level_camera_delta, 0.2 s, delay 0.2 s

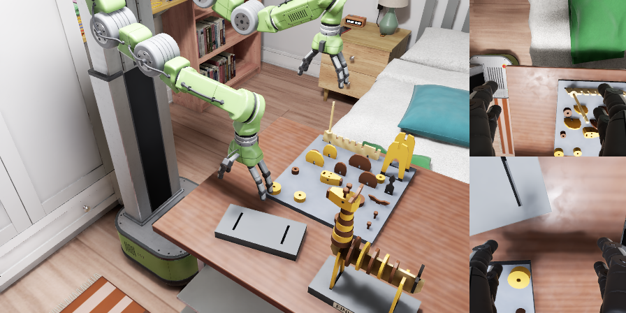R 8 786 880, -3 100 2, -80 -3 60, 126, tips 18 -74 147, 18 74 147, -18 74 147, -18 -74 147. L 274 640 1234, -2 100 2, 80 3 -59, 126, tips 18 74 147, 18 -74 147, -18 -74 147, -18 74 147. Base. Camera 855, -2 62 79, 100 3 0

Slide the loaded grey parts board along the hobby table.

R505512503500500500500 L499523500500500500500
